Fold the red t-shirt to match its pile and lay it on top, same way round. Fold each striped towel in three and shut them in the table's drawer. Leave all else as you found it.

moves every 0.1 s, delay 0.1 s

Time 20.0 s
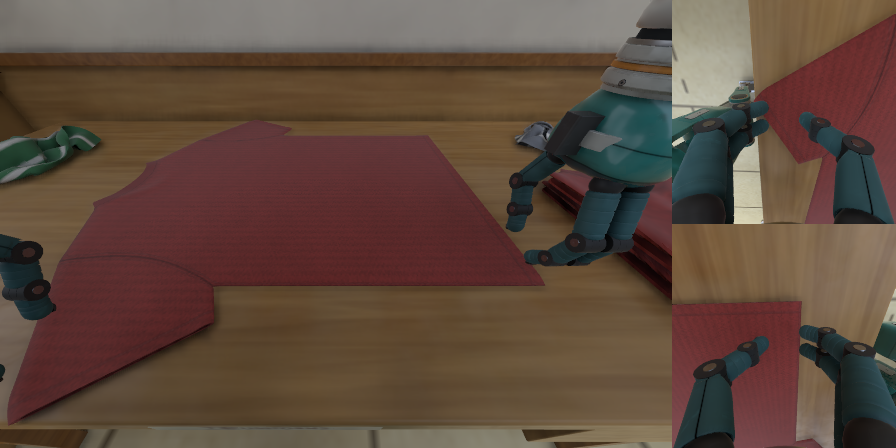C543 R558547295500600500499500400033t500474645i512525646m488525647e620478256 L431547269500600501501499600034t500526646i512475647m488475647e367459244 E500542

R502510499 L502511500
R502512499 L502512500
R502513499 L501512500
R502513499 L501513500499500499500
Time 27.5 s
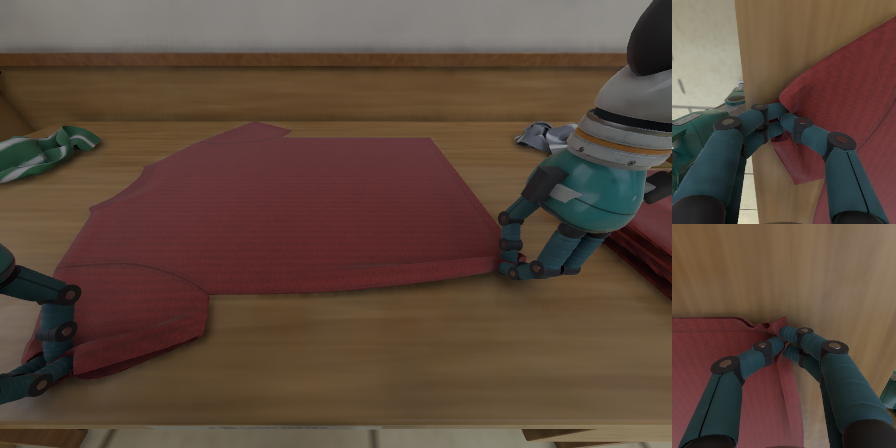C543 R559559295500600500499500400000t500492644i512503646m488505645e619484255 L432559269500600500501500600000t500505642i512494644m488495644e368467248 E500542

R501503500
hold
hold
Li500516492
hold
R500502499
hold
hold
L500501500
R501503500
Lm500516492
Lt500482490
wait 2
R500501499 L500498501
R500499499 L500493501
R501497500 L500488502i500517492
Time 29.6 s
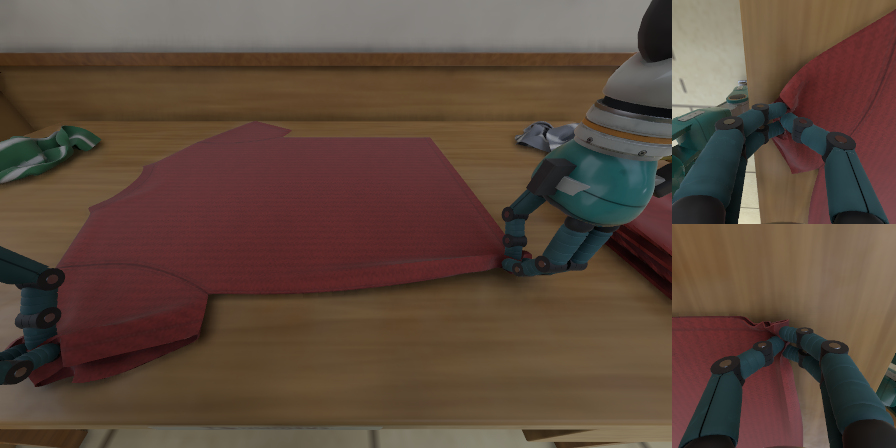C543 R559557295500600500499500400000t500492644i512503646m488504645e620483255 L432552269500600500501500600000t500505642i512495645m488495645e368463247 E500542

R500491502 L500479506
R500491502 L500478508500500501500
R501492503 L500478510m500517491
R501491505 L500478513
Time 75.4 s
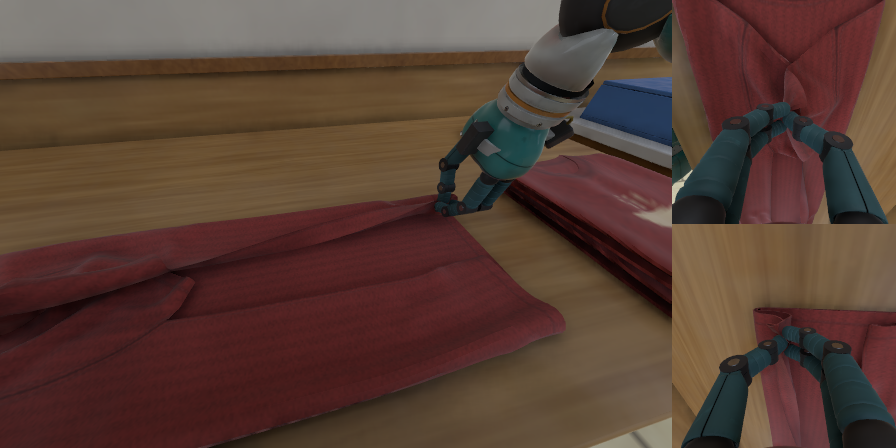C543 R544552319493594532519533407000t500496646i512506647m488507646e609501258 L424541272497599516480483597000t500507646i512498646m488496647e376518218 E500542

L500499501
hold
L500500500
hold
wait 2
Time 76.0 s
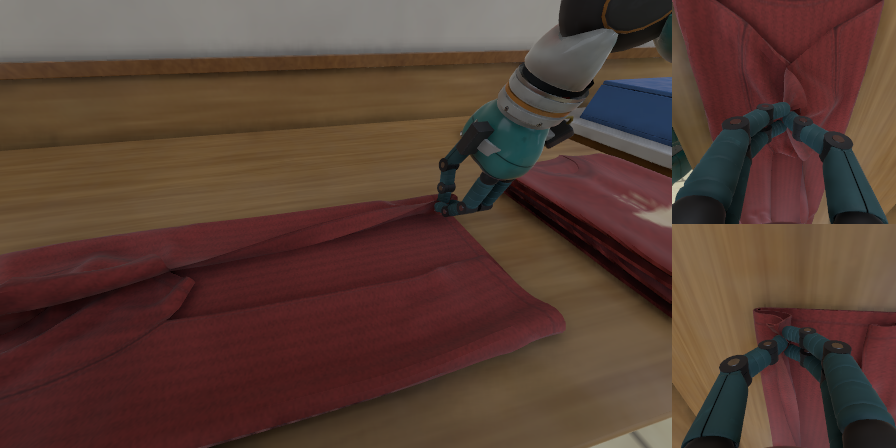C543 R544552319493595532519533407000t500496646i512506647m488507646e609501258 L424541272497599516480483597000t500507646i512498646m488496647e376518218 E500542

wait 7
R500501502499500499500 L500504500498500500500e498497501
R499502504496500499500 L500508499495500499500e496494503
R499503505494500498500 L500512499492500498500e494491505
R499504506493500498500 L501515499490500498500e493489507
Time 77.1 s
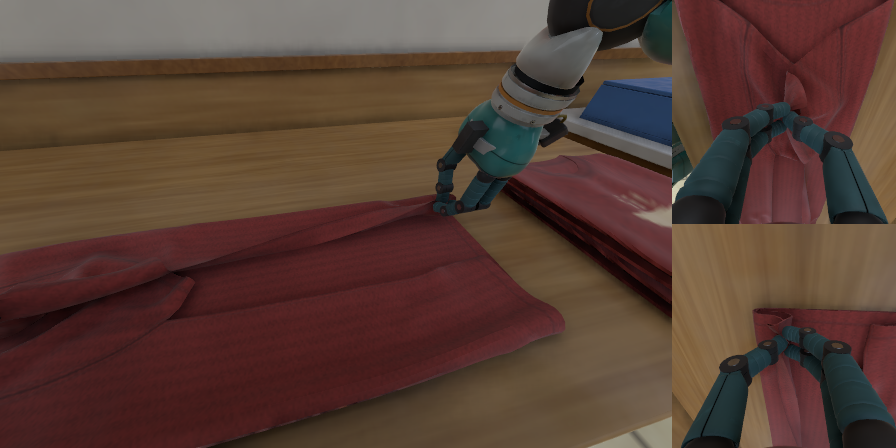C543 R544553320494596528519529406000t500496646i512506647m488507646e607500259 L424543272498599511480488597000t500507646i512498646m488496647e375516219 E500542

R499504506493500498500 L501516499490500498500e493487508
R498505506493500498500 L501516499490500497500e494488507
R499505505493500498500 L501514499491500498500e496491507
R499502504495500498500 L500510499493500499500e498494506
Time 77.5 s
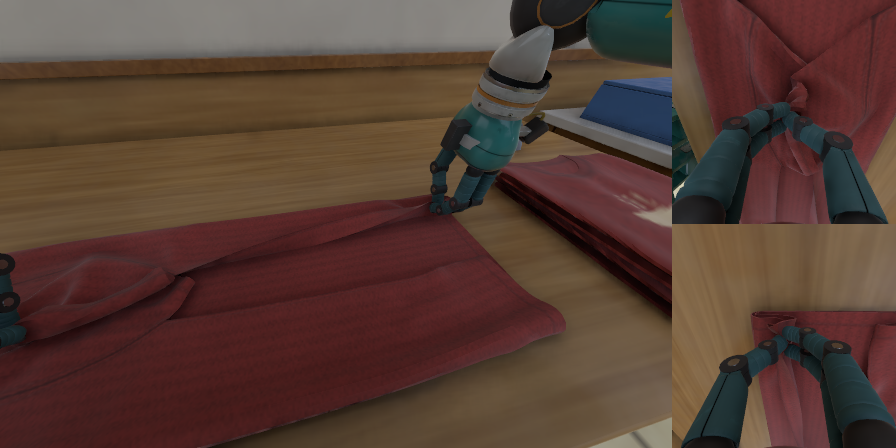C543 R543555323496598518520518404000t500496646i512506647m488507646e602500264 L424550271500600496480504598000t500507646i512498646m488496647e372512222 E500542

L500505499496500499500e499497503
hold
R500500500500500500500
hold
hold
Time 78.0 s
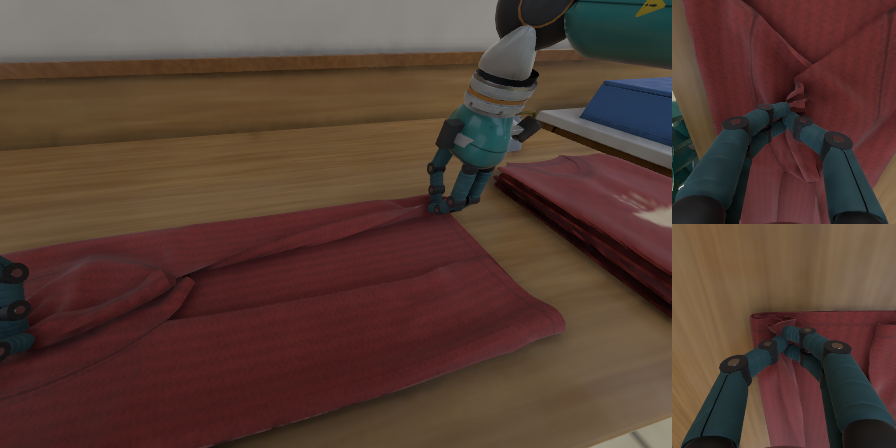C543 R543555323497599514520514403000t500496646i512506647m488507646e600499266 L424552270501600491480509598000t500507646i512498646m488496647e371510224 E500542

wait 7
R500500500499500500500t500523485i500483491m500483491 L500501500499500500500t500477486i500515491m500519490e499497502
R500501500497500499500t500506494i500497497m500497497 L500501500498500499500t500493494i500500497m500503496e497494504
R500501500496500499500t500486499i500512500m500511500 L500501500498500499500t500511499i500484500m500486499e496491504
R500502499496500500500t500481499i500517500m500516500 L501501500497500499500t500517500i500480500m500481499e497492505
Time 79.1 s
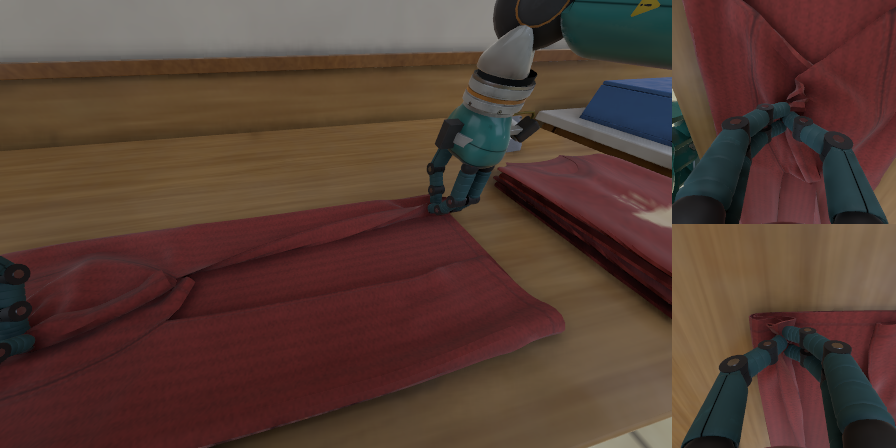C543 R543555323498599512520513403000t500495646i512506646m488507646e599499266 L424553270502599490480510597000t500507645i512498646m488496647e371509224 E500542

R500500499497500500500t500479501i500519501m500518501 L501500499497500499500t500519501i500478501m500479500e498492505
R500502497497500499500t500488501i500510501m500510501 L501501497497500499500t500511501i500488501m500488501e497493504
R500501497497500499500t500496500 L501501497497500500500i500495501m500496501e497493504
R500501497496500499500m500499500 L501501498497500500500t500500501e497493504
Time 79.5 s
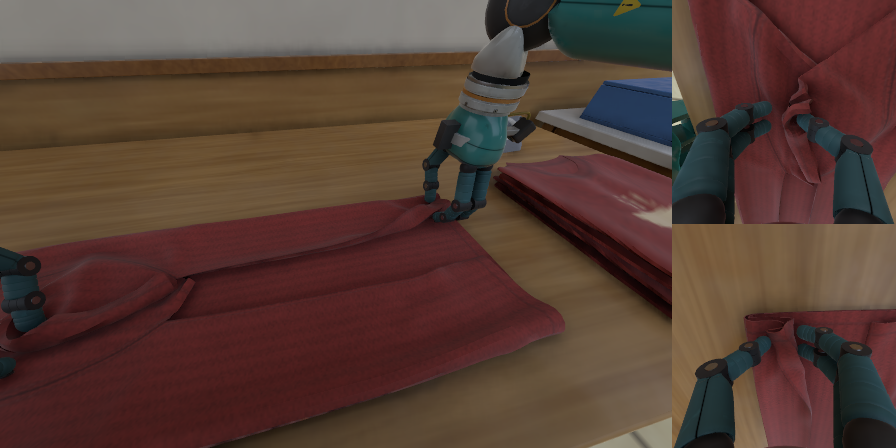C543 R543556322499600507520507402031t500475645i512523647m488523646e598499267 L425553270503599486480514597031t500525645i512477646m488477646e370505226 E500542

R500500497496500499500t500501500i500499500m500499500 L501500497497500499500t500499500i500501500e497493503
R500501495496500499500 L502501496497500499500e497494503
R501500495497500499500 L503501496497500499500e497493503
R501499494497500499500 L503501495497500499500e498493503
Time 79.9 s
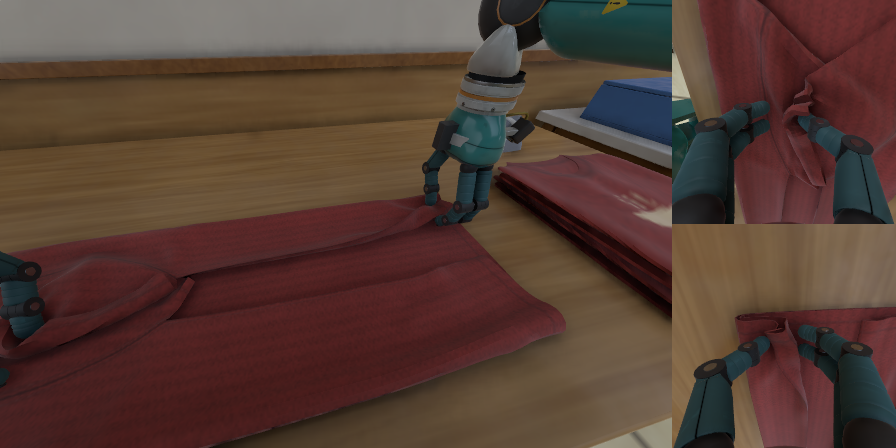C543 R543556320500600501520501402031t500475645i512523647m488523647e597499268 L425553268504598481480519596031t500524645i512477647m488477647e369502228 E500542

R501500491496500499500 L506501492496499499500e498492504
R501501489496500499500 L509501488496500499500e498492505
R501500488496500499500 L511500487496500499500e499496504
R502501486496500499500 L511501486496500499500
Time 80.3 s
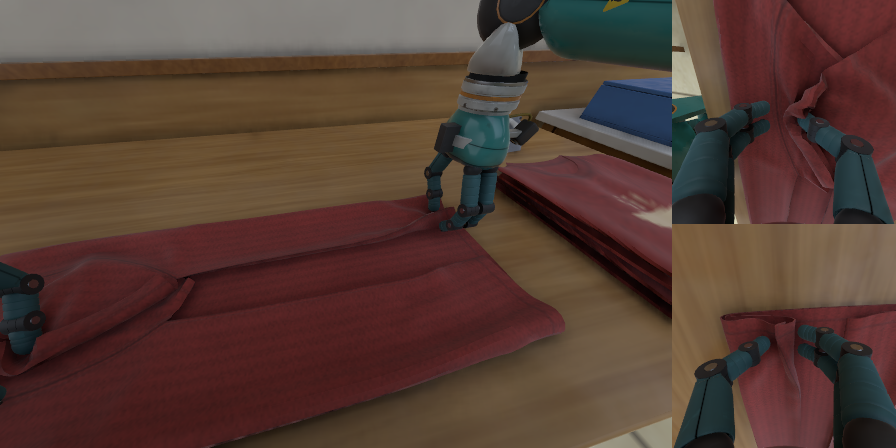C543 R544556317501600496520496402030t500476645i512523647m488523647e597499268 L428554265505597477480524595030t500524645i512477647m488477647e368499230 E500542

R502500486497500500500 L511501487497500499500
R502500486498500500500 L511500487497500499500
R502500486 L511500487497500499500
R502499487499500500500 L510500488497500499500e501500504
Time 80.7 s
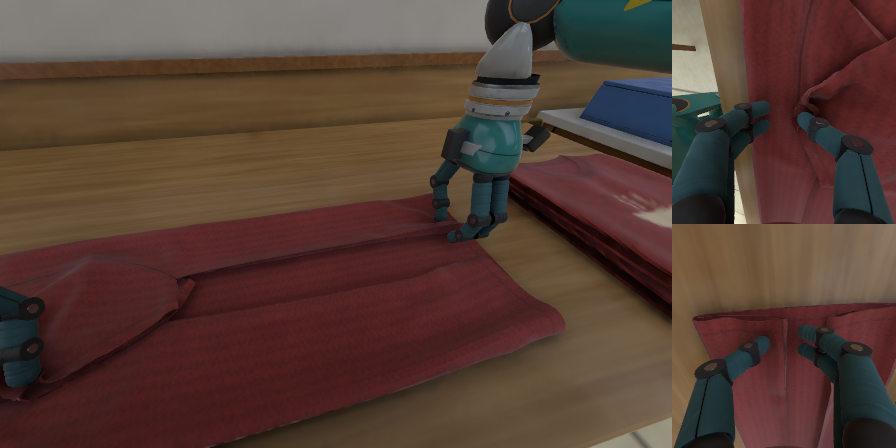C543 R544556311501600492520492402030t500476645i512523647m488523647e599499266 L433554259506596472480529594030t500524645i512477647m488477647e369501231 E500542

R502499487 L509499489497500500500e500496506
R502499488 L507499491498500500500e500495506
R501498490 L505498494498500499500
R501498491501500500500 L503498495497500499500
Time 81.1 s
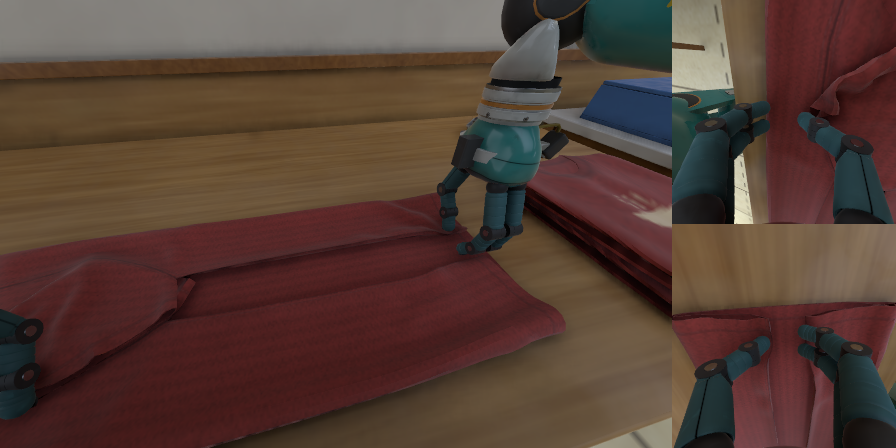C543 R545556305501600492520491402030t500476645i512523647m488523647e602500264 L436554254506595468481532593030t500524645i512477647m488477647e369500233 E500542

R500494493502500500500 L501495498497500499500
R500491493502500501500 L500492498497500500500
R500487494502500501500 L500489499497500500500
R501484494503500500500e505497497 L500486499498500499500
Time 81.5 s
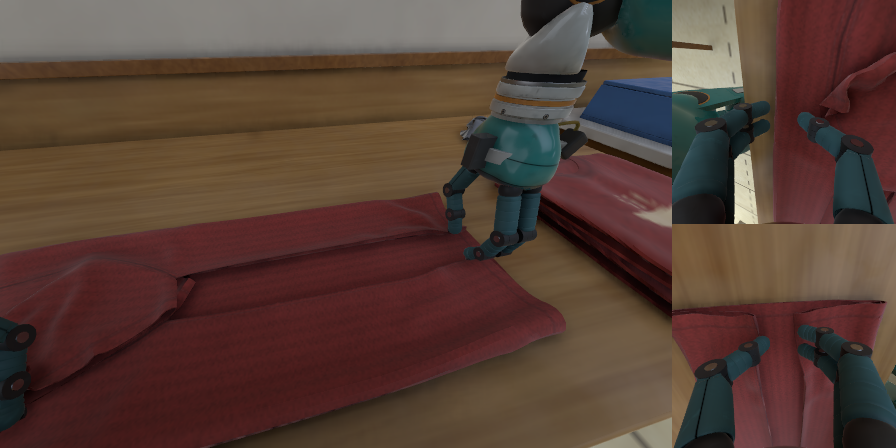C543 R545554302501600494520494402030t500476645i512523647m488523647e604499262 L437552252507593464481536591030t500524645i512477647m488477647e369500234 E500542

R501481495503500500500e505495498 L500484499498500499500e497486506
R500480495e507487501 L500483499497500500500e496480509
R500479497501500501500e507480504 L500482500497500500500e497483509
R500479498502500501500e506482504 L500483500498500499500
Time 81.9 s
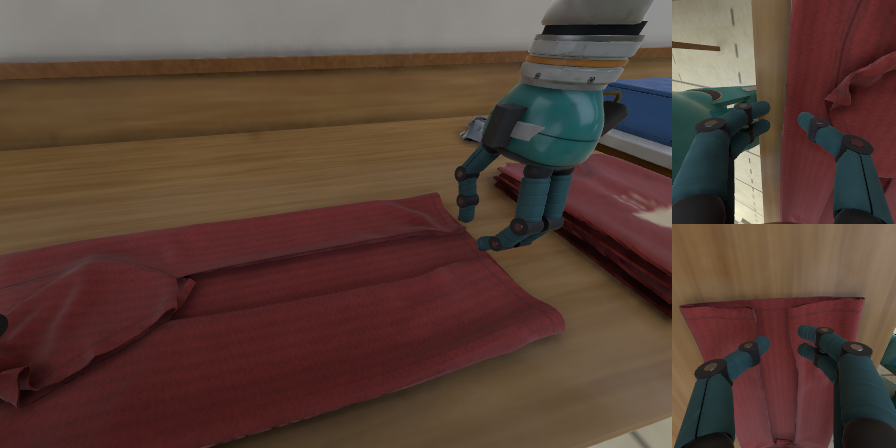C543 R545546300501600498520498402030t500476645i512523647m488523647e607496262 L437545252508592461481540590030t500524645i512477647m488477647e368494236 E500542

R500487498 L500490500
L500496500499500500500
hold
hold
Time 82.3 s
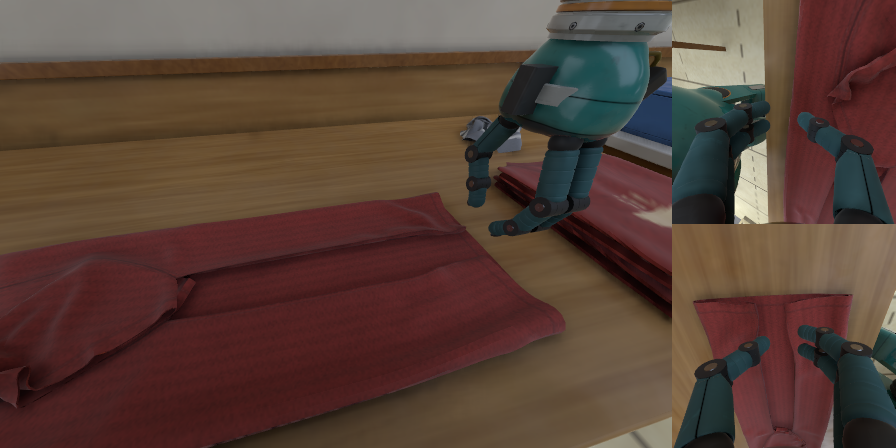C543 R545540299500600500520500402030t500476645i512523647m488523647e609492263 L437540252509591459481542589030t500524645i512477647m488477647e368491238 E500542

B500500499
B498499492
B496499477
B493499460
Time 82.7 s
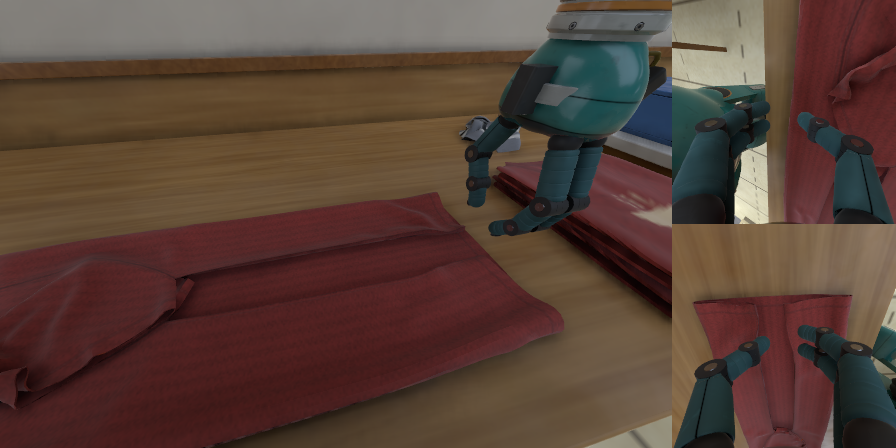C543 R545540299500600499520500402030t500476645i512523647m488523647e609492263 L437540252509591459481542589030t500524645i512477647m488477647e368491238 E500542

B491498447
B489498438
B489498432
B489498431
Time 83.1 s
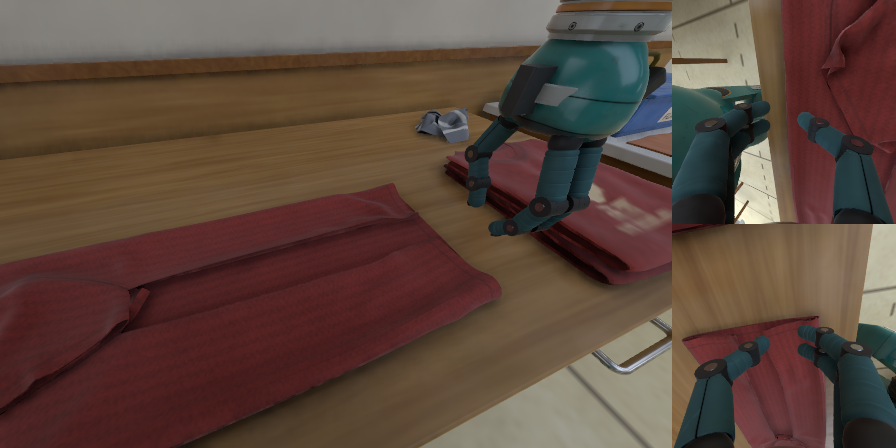C543 R545540299500600499520500402030t500476645i512523647m488523647e609492263 L437540252509591459481542589030t500524645i512477647m488477647e368491238 E500542

B489498434
B490498443
B492498454
B495499469
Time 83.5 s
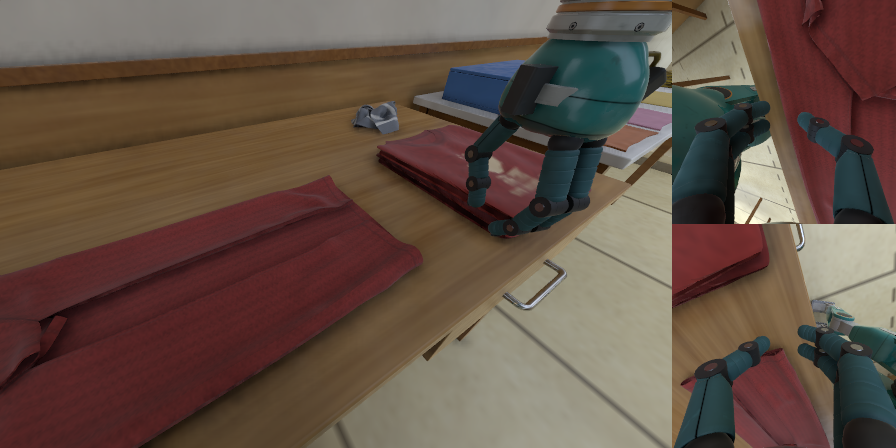C543 R545540299499600500520500402030t500476645i512523647m488523647e609492263 L437540252508591459481542589030t500524645i512477647m488477647e368491238 E500542

B498500486
hold
hold
hold
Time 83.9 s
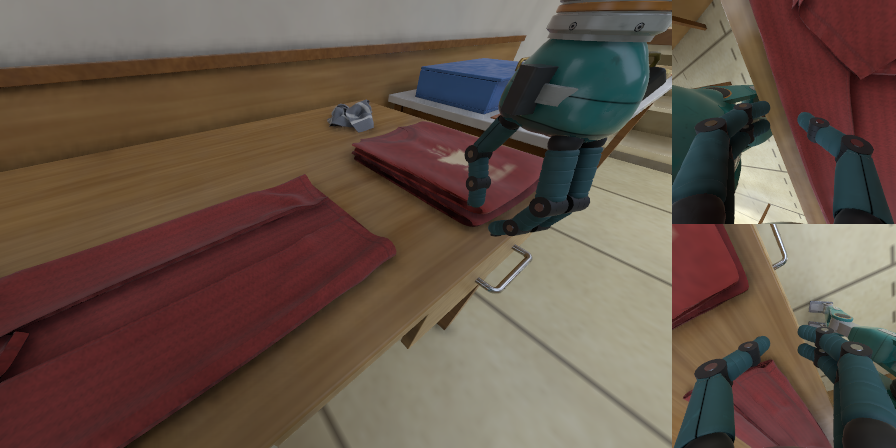C543 R545540299499600500520500402030t500476645i512523647m488523647e609492263 L437540252508591459481542589030t500524645i512477647m488477647e368491238 E500542

hold
R498500500500502500500t500498500i500502500m500502500 L501499507502502500500t500503500i500498500m500498500
R495499500500505500500t500497500i500503500m500503500 L503498515503505500500i500497500m500497500
R493499500500507500500 L505497520504507499500e507497517
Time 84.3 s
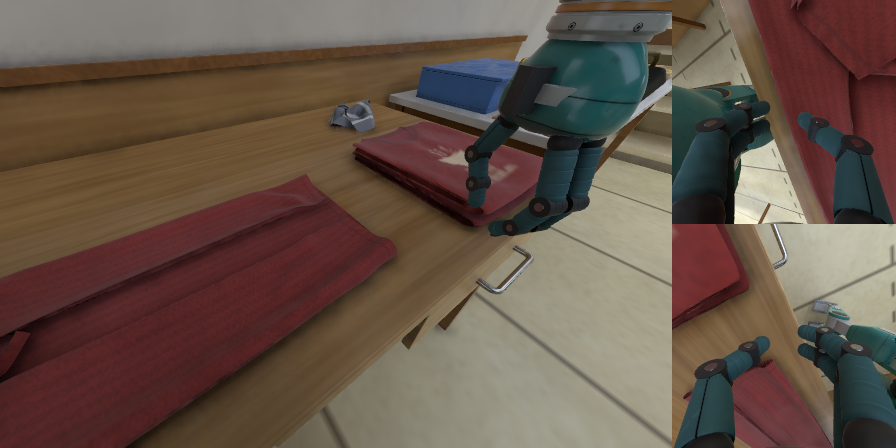C543 R545540299500600500519500402031t500475645i512523647m488523647e608492263 L438540253508591460482541590031t500524645i512477647m488477647e368491239 E500542

R493500500500508500500 L506497523505507499500e507491519
R492500500500509500500e495497505 L506497527506508500500e508490520
R491500500500510500500e495491507 L507497529507510499500e510488522
R489500500500512500500e494494507 L509498532508511499500e512492522
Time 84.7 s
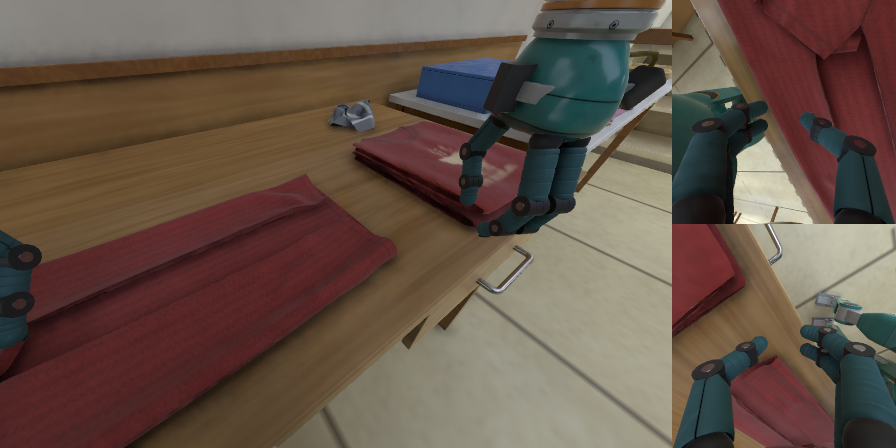C543 R542540299500600500507500400036t500473645i512526647m488526647e606492265 L440539263505594466493535594036t500527645i512474647m488474647e372489247 E500542

R489500500500513500500 L511498534508511499500
R488500501500513500500 L513498536509512499500
R488500501500513500500 L514499537509513499500
R486500501500514500500 L516499539510513499500
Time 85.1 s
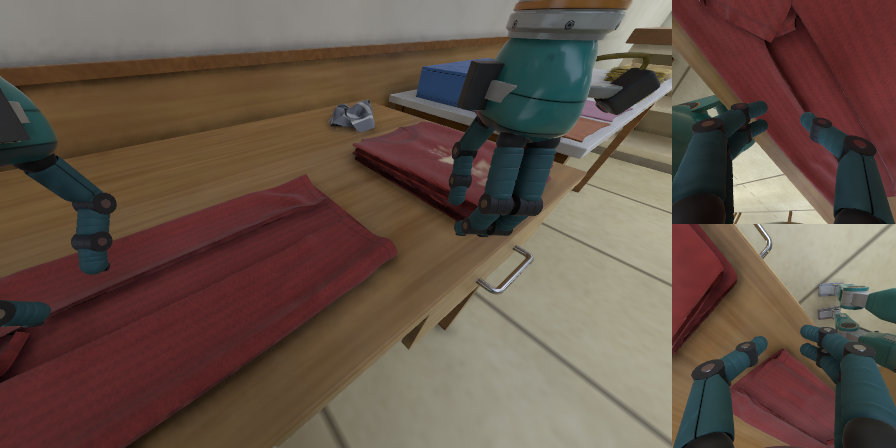C543 R537540299500600500489500401036t500473645i512526647m488526647e603491268 L445538278501597476510523597036t500527645i512474647m488474647e378488256 E500542

R486500501500515500500e489498508 L517499540510513499500
R486500502500515500500e489492510 L519499540510514499500
R486499503500516500500e489494509 L521499540510515499500
R485500502500516500500 L523500540509515499500
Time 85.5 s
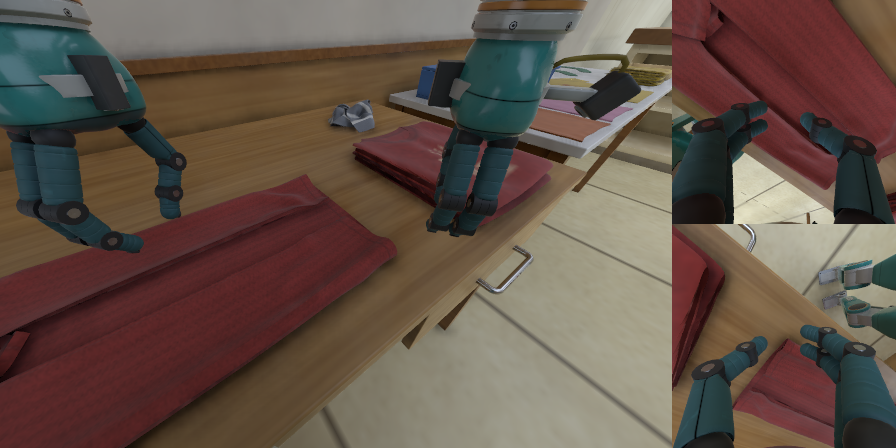C543 R531540300500600500467500406036t500473645i512526647m488526647e598490271 L452537295499599490529510595036t500527645i512474647m488474647e387488265 E500542

R485500502500515500500 L524501540507515499500
R485500503500515500500 L526502541504516499500
R485501504500515500500 L527503542502517499500
R486503504500515500500 L529504541501516499500
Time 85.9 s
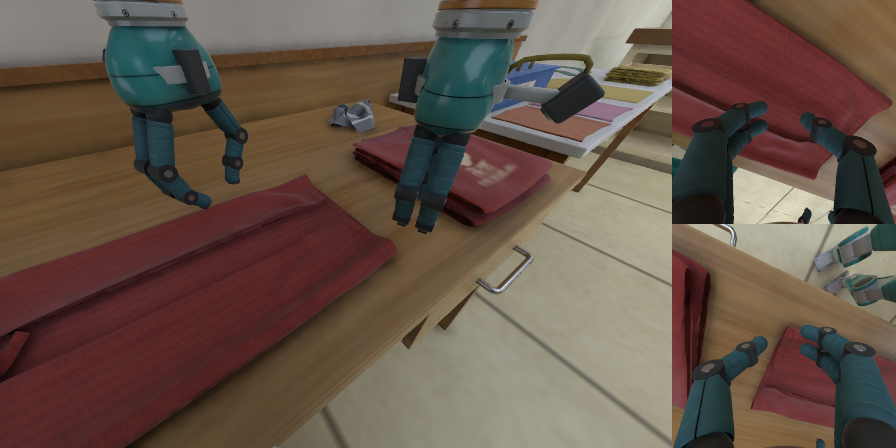C543 R524540301500600500446500416036t500473645i512526647m488526647e592491274 L463538313499600499551501586036t500527645i512474647m488474647e399487274 E500542

R486504504500514500500 L529505539501515499500
R487504504500513500500 L527507535501515500500
R487505504500512500500 L525508531501515500500
R489506504500512500500 L523509525501513500500
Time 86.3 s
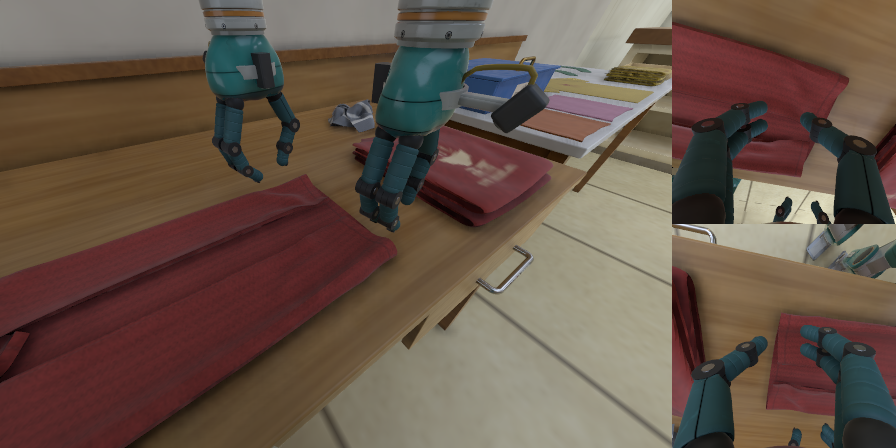C543 R518541303500600500430500429036t500473645i512526647m488526647e586493276 L475540329500600499570501572036t500527645i512474647m488474647e417485282 E500542

R491506504500511500500 L521509520501511499500
R492508503500508500500 L518511515501508499500
R493511502501505500500 L514514511501505500500
R495515502 L511517508
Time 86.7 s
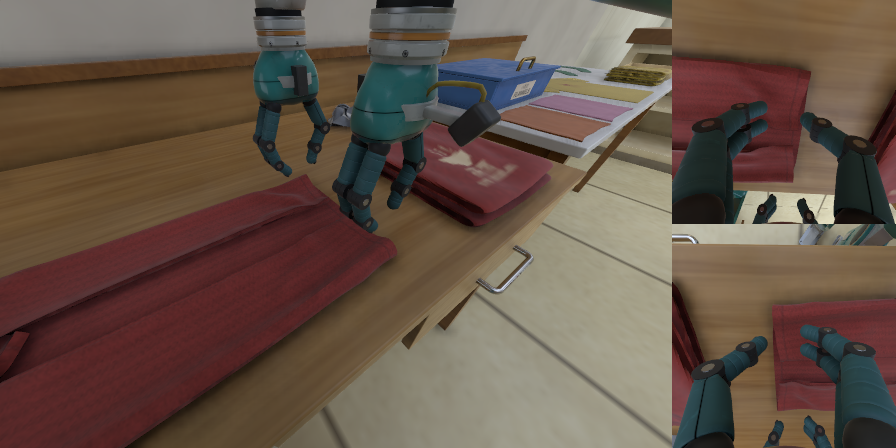C543 R514544305500600499419500441036t500473645i512526647m488526647e581495277 L484544338500600500581500559036t500527645i512474647m488474647e431484285 E500542

R496516501500501501500 L508517506
R498511501 L505511504
hold
hold
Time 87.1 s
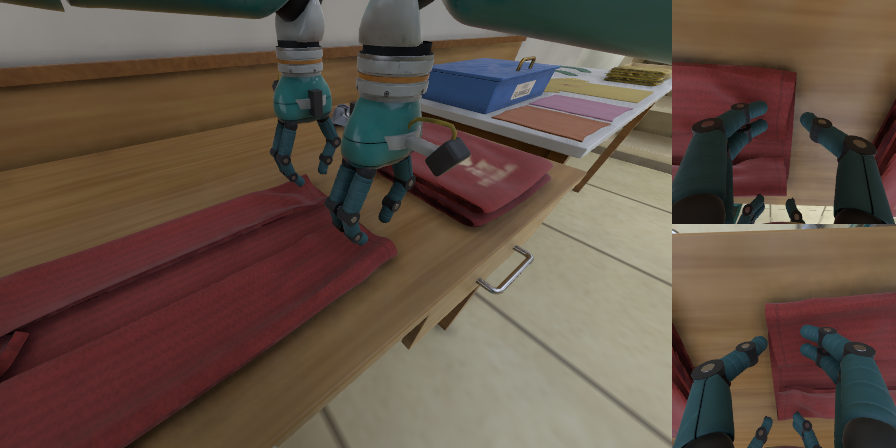C543 R512550305500600500418500443036t500473645i512526647m488526647e580498276 L487550341499600500582500557036t500527645i512474647m488474647e438486285 E500542

hold
hold
hold
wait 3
R499504501 L499504500
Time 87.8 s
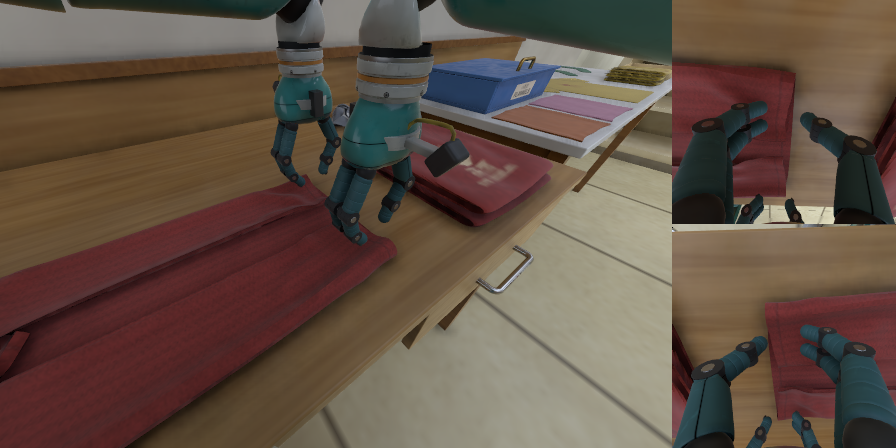C543 R512550306500600500418500443036t500473645i512526647m488526647e580498276 L488550341500600500582500557036t500527645i512474647m488474647e438486285 E500542

R499509501 L499509500
R499513501 L499513499499500500500
R499514501 L498513499
R499514501 L498512499
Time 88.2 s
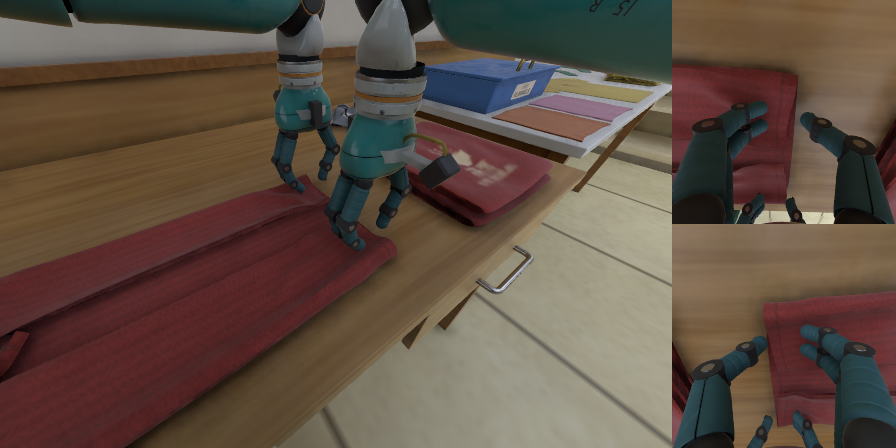C543 R512554306500600500418500443036t500473645i512526647m488526647e579500276 L487554341500600500582500558036t500527645i512474647m488474647e439488285 E500542

R500511501 L498510500
R500506501 L499506500
hold
hold
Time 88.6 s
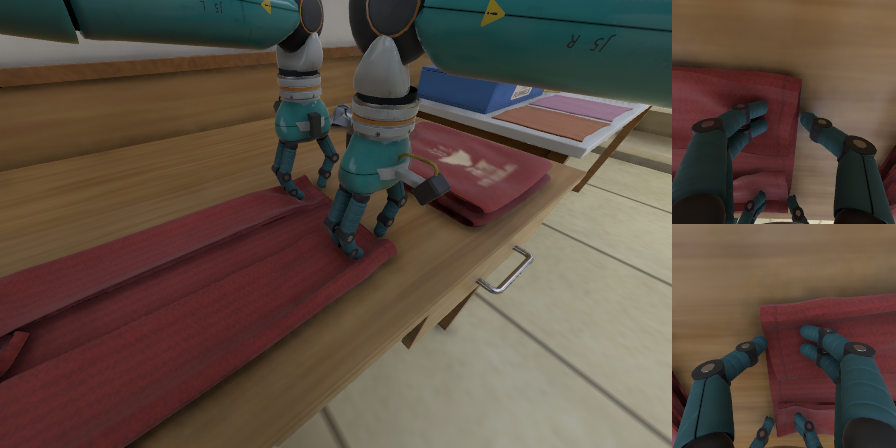C543 R512558306500600500418500443036t500473645i512526647m488526647e579501275 L487557341500600500582501557036t500527645i512474647m488474647e439489284 E500542

hold
R500501500 L500501500500500499500
R500502500 L500502500
R500502501
R500503501500500499500
R500503500
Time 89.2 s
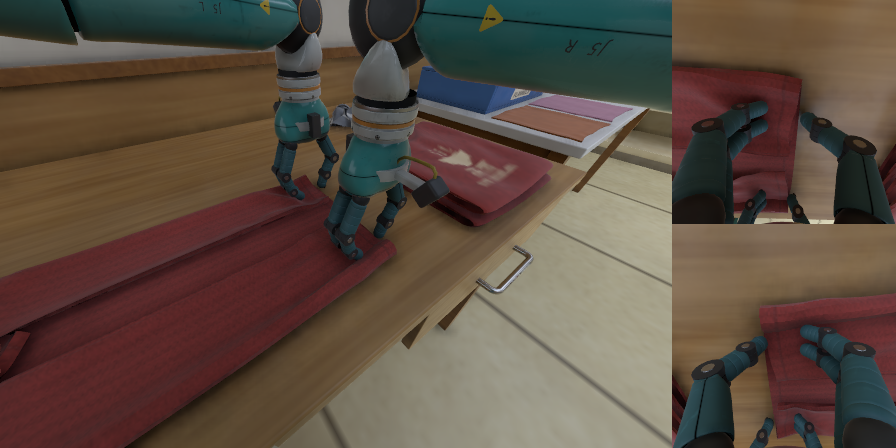C543 R512559306500600500418500443036t500473645i512526647m488526647e579502275 L487558341500600500582500557036t500527645i512474646m488474647e439489284 E500542

hold
L500503500
Li500499501
Ri500501500
Li500498501m500499500
Rm500501500
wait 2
Rt500505500i500496500m500496500 L500502500t500495500i500504500m500504500
hold
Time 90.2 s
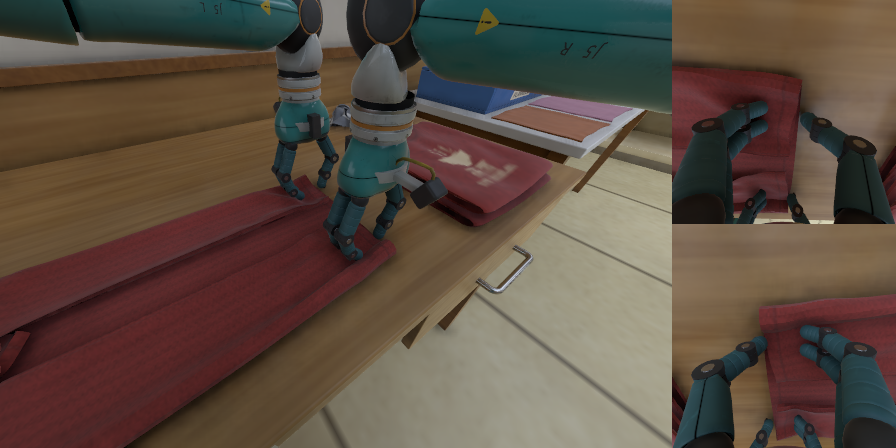C543 R512559306500600500418500443036t500473645i512526646m488526646e578502275 L486558341500600500582500557036t500527645i512474646m488474646e439490284 E500542

R501503501t500505500 Li500505500
R501502501t500505500i500496500m500496500 Lt500495500i500504500m500504500
Rt500505500i500496501m500496501 Lt500495500i500504500m500504500
R501503501t500505500 Li500504500
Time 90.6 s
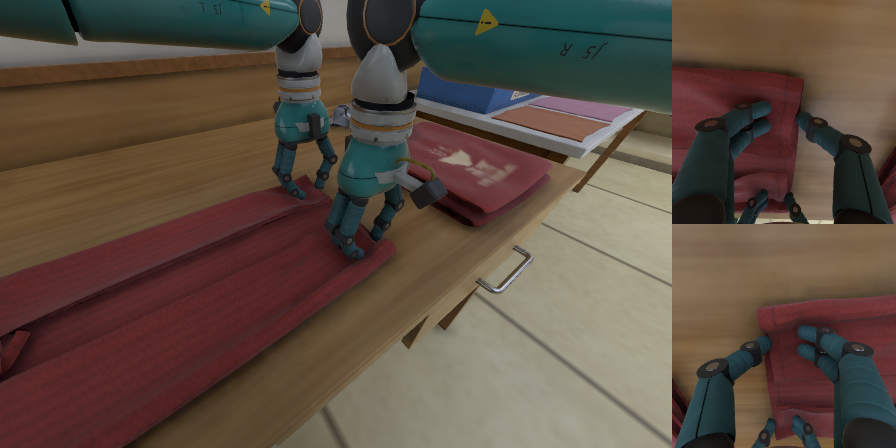C543 R512559306500600500418500443027t500478645i512523646m488522646e578502275 L486558341500600500582500557027t500522645i512478646m488478646e439490284 E500542

Rt500505500i500496500m500496500 Lt500495500i500504500m500504500
Rt500505500i500495500m500495500 Lt500495500i500504500
R502503501t500505500i500494500m500495500 Lm500504500
Rt500505500m500495500 Lt500495500i500504500
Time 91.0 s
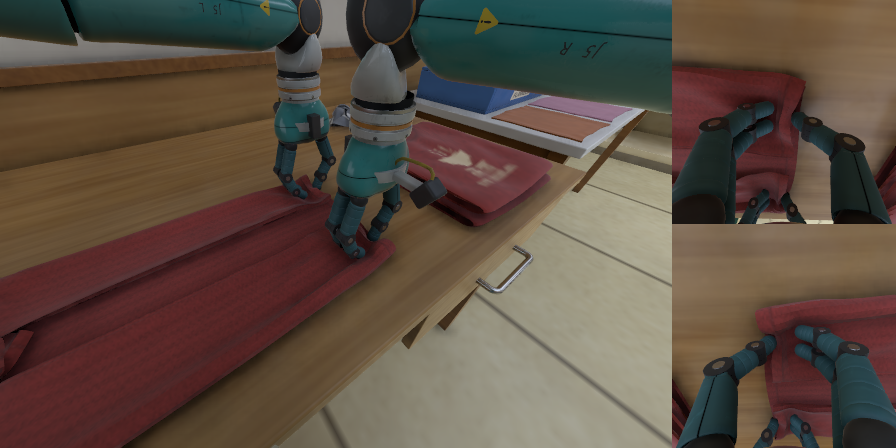C543 R512559306500600500418500443018t500484646i512520647m488519647e578502275 L486558341500600500582500557018t500516645i512481646m488481646e439490284 E500542

Rt500505500i500495500m500495500 Lt500495500m500504500
Rt500505500i500494500m500495500 L500503501t500495500i500504500
Rt500506500m500495500 Lt500495500i500504501m500504501
Rt500506500i500494500m500494500 L501502501t500495500m500504501
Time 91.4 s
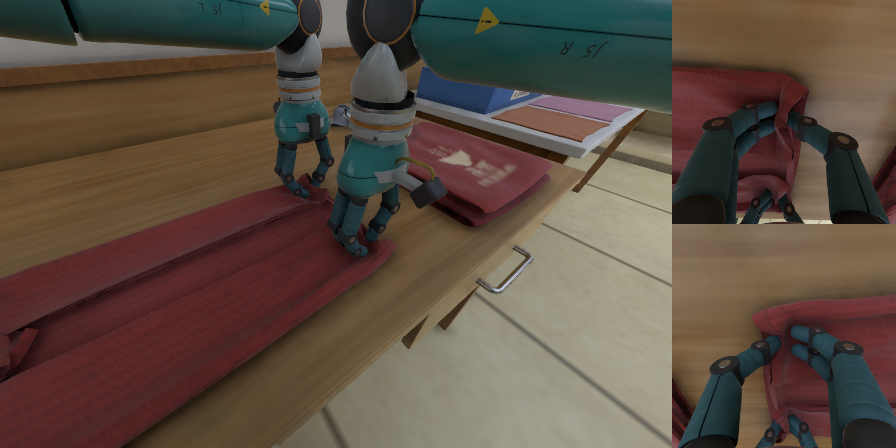C543 R512559306500600500418500443009t500489646i512515647m488515647e578502275 L486558341500600500582500557009t500510645i512485646m488484646e439490284 E500542

Rt500506500i500494500m500494500 Lt500495500i500504501
R502503501t500507499i500493499m500494499 Lt500495500i500505500m500505500
R502503501t500503499i500497499m500497499 Lt500494500i500506500m500506500
Rt500514493i500489495m500489495 Lt500494499i500502499m500507499
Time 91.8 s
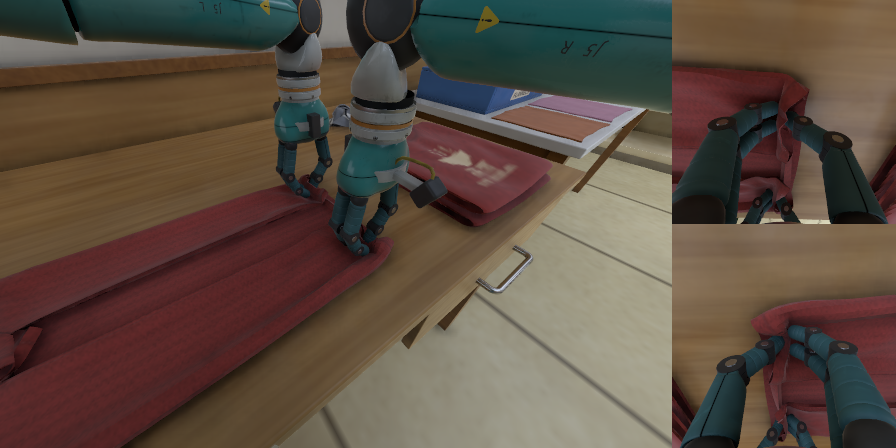C543 R512559306500600500418500443003t500493647i512512648m488513648e578502275 L486557341500600500582500558003t500507647i512487647m488486647e439489284 E500542

Rt500523487i500481492m500481492 Lt500492496i500506498m500506498
Rt500530481i500476488m500476488 L500503500t500481490i500515494m500515494
R501502500m500477489 L500502500t500473483i500522490m500522490
Lt500470481i500524489m500524489
Rt500528482
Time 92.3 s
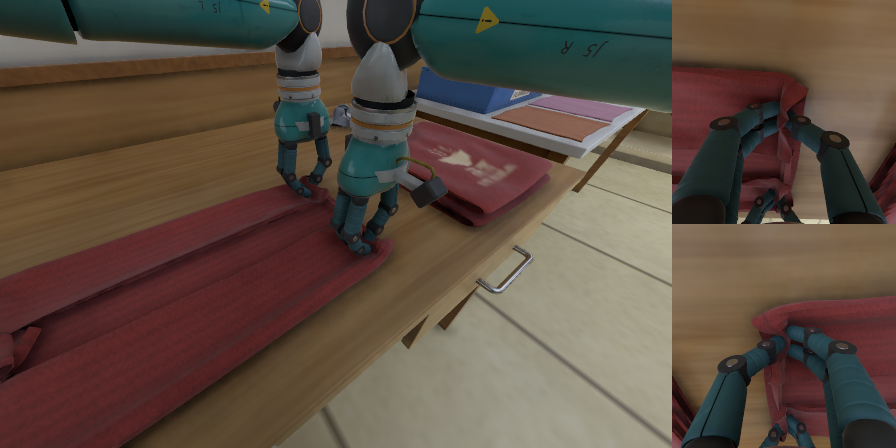C543 R512559306500600500418500443000t500494646i512511647m488510646e578502275 L487557341500600500582500557000t500506647i512489647m488489647e439489284 E500542

hold
R501503500
L499503500m500522489
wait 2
R500499500 L499499500
R500494499 L499495499
R499489499 L498490499
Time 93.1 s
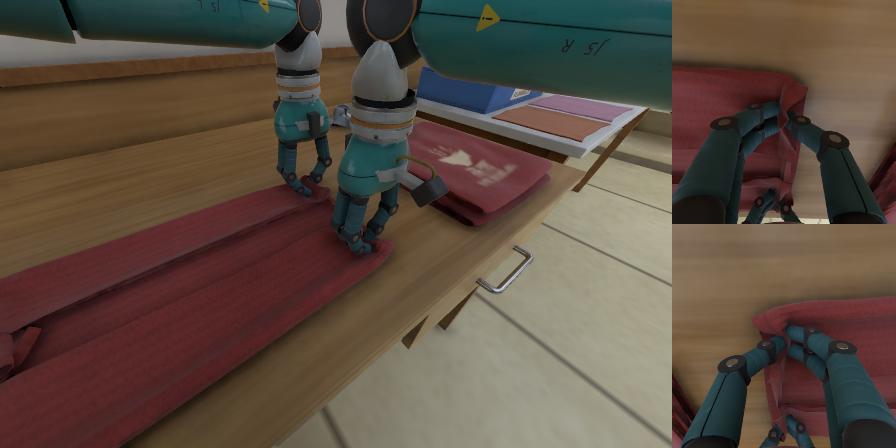C543 R512558306500600500418500443000t500494646i512510647m488510646e578502275 L486557341500600500582500557000t500506647i512489647m488489647e438489284 E500542

R499486499i500479490 L498486499500500501500t500471481
R499485499 L498485499
R499486499 L499486499
R499488499 L499488499
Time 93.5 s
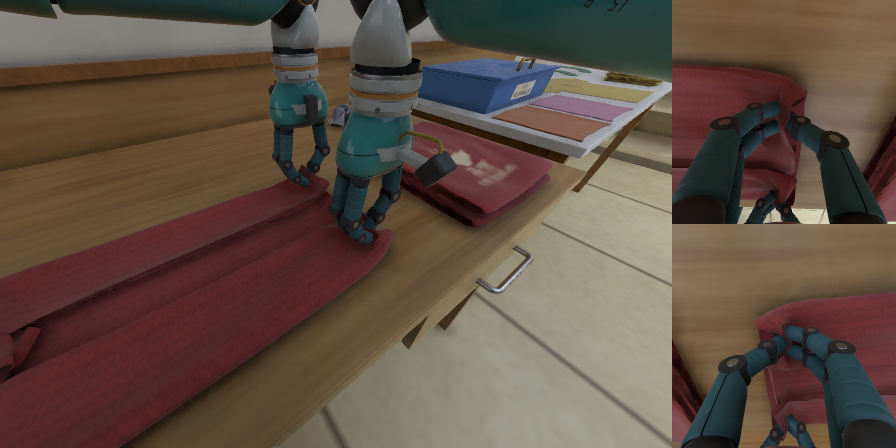C543 R511552306500600500418500443000t500495646i512509646m488509646e578499276 L485551340499600500582501557000t500505646i512488647m488490647e436487285 E500542

R499490499 L499491499
L499495500
hold
hold
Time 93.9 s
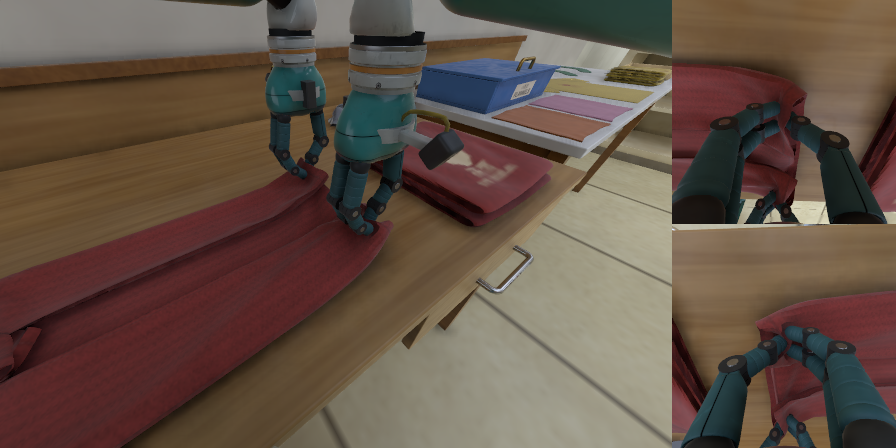C543 R511548306500600500418500443000t500495646i512509646m488509646e578497277 L485547340500600500582500558000t500505646i512488647m488490647e435485285 E500542

hold
R500500500
hold
hold
L500502500
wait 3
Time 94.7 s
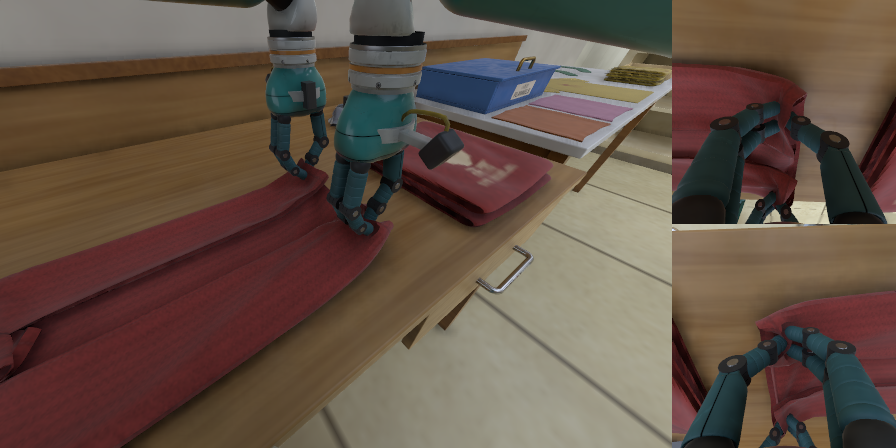C543 R511548306500600500418500443000t500495646i512509646m488509646e578497277 L485548340500600500582501558000t500505646i512488647m488490647e435485285 E500542

hold
R499494498 L498494499
R497487497 L497486498
R495481496e499486506 L496480497
R494479494e500480508 L495478495500501500500
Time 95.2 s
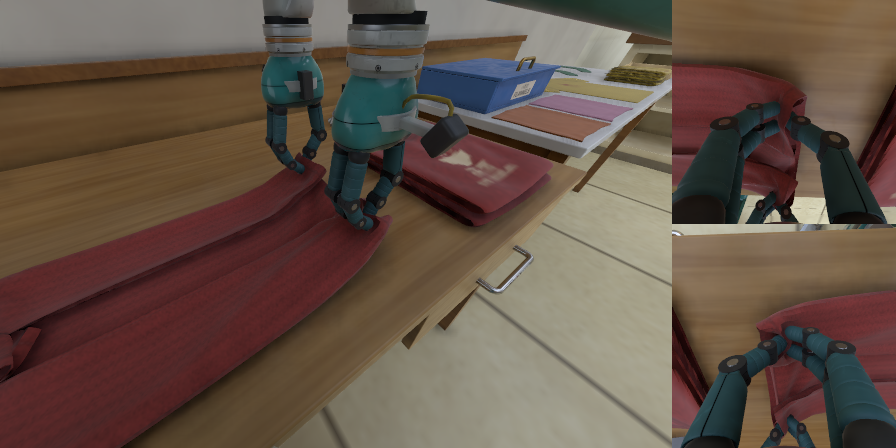C543 R510545305500600500418500443000t500495646i512509646m488509646e578496278 L484544340500600500582500557000t500505646i512488647m488490646e433484286 E500542

R493476493e499476509 L493475495
R491473492e497473509 L492473494
R490471491e494475508 L490470493
R488469491e492473508 L488468491
